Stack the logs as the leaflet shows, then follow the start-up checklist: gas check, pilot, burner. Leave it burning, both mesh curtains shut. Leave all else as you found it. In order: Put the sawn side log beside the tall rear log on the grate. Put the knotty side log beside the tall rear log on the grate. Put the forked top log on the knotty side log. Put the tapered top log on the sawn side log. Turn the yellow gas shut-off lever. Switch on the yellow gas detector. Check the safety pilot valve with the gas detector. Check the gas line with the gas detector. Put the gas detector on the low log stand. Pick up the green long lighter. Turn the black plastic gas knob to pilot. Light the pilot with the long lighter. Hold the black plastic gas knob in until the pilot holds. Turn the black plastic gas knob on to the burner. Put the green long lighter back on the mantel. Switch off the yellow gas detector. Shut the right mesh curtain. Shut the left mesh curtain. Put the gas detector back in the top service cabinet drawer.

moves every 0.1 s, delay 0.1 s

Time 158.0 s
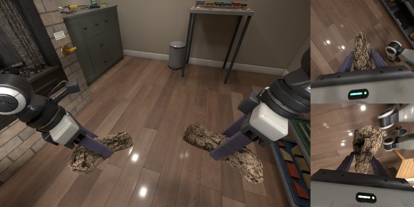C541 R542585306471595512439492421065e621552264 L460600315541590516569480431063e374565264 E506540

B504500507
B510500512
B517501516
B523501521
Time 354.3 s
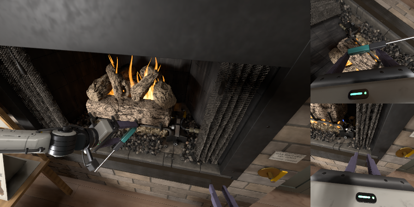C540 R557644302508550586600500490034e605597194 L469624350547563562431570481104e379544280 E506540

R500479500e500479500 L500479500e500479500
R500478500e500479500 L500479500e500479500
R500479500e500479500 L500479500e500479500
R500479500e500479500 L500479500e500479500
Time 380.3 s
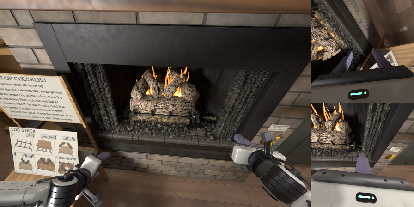C540 R585617343520550584597500477000e615593224 L440653328498575566452557433078e377567267 E506540

R526473538500504500500e497496531 L471525477495482504500
R525473539500504500500 L471524477495483504500
R526472538501504500500 L471524476495483503500
R526473538501504500500 L471524475495482503500
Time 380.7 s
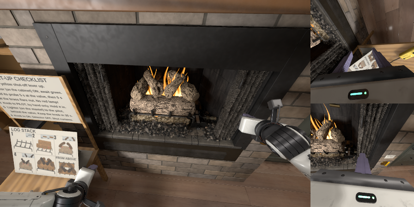C540 R597604362525550583596500470000e614589242 L426665316475580555472549417078e379573266 E506540

R526474537500503500500 L472523475495482503500
R524475535500503500500 L472523475495483503500
R519479528500503500500 L472522475495483504500
R513486520500502499500 L472522475494482504500
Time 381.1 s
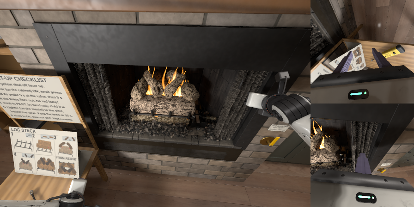C540 R607594376529551581594501466000e613584253 L414674307460581542491543410078e380576265 E506540

R507493510 L473522474494482503500
L474522474495483503500
L474521474495483503500
L474521474495483503500e504506499
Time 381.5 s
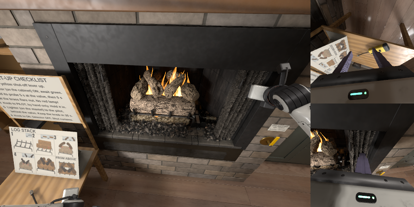C540 R609591380530550581594500465000e612582258 L403684295447582523514535407078e382581263 E506540

L475521474495483503500
L475521474495482503500
L476521473495482502500
L477521474495483502500
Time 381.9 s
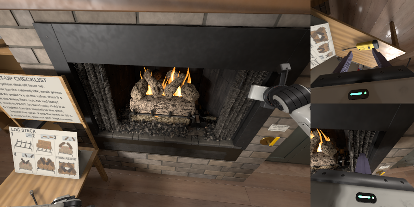C540 R609591380530550581594500465000e612582258 L391693284440580502537530412078e384584262 E506540

L478521474495483502500
L479519475495484502500
L484515481496487502500
L489511486498491501500
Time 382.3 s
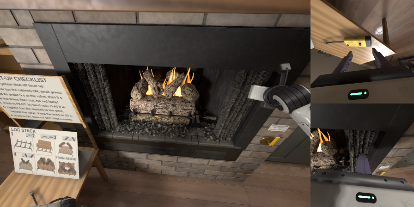C540 R609591380530550581594500465000e612582258 L382702273439577480557525422078e387588260 E506540

L495506493499496500500
L497501498
L500500500500500500500
hold
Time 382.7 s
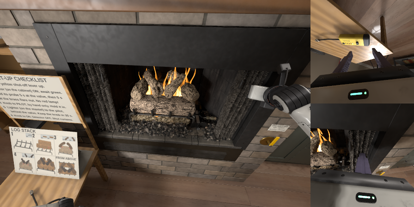C540 R609591380530550581594500465000e612582258 L380704270440577476562524425078e388590259 E506540

hold
hold
L498511499
L496522498
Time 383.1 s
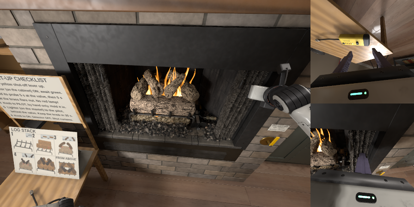C540 R609591380530550581594500465000e612582258 L379706270440577476562524425078e389591259 E506540

L496527498
L496526498
L494521497
L493514497
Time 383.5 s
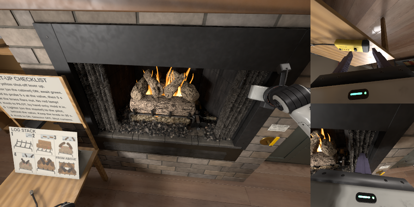C540 R609591380530550581594500465000e612582258 L377717268440576475562524425078e397598258 E506540

L496507499
hold
hold
hold
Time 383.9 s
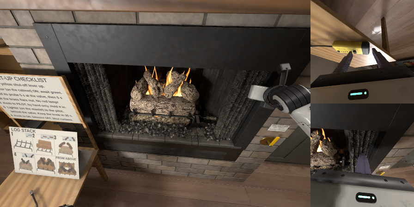C540 R609591380530550581594500465000e612582258 L376719268440577476562524425078e398599258 E506540

L500500500500500500473
hold
hold
hold
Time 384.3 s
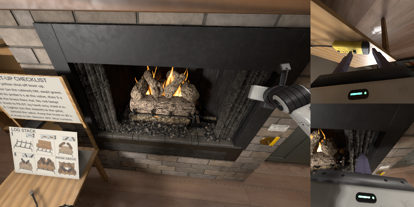C540 R609591380530550581594500465000e612582258 L376719268440577476562524425078e398599258 E506540

hold
hold
hold
L500500500500500500493
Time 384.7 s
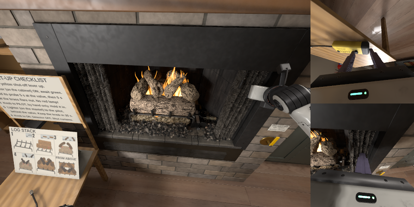C540 R609591380530550581594500465000e612582258 L376718268440577476562524425057e398599258 E506540

L500500500500500500504
hold
hold
hold
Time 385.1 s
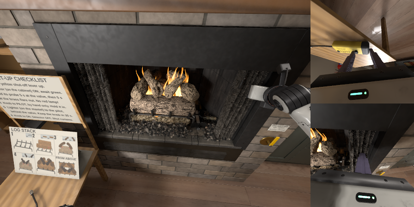C540 R609591380530550581594500465000e612582258 L376718268440577476562524425057e398599258 E506540

hold
hold
R499500512 L499500500500500500512
R498500524 L500498500
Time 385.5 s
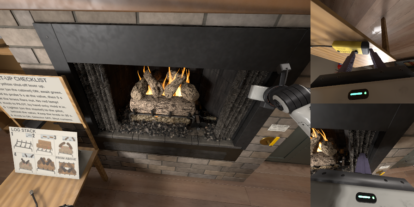C540 R609591382530550581594500465000e611582259 L376718268440577476562524425069e398599258 E506540

R494500527e482499522 L505487502
R491500523 L510475505501499500500
R484499515 L511464512503498499500e475476506
R476499507501499500500 L513459520506498498500e472471506
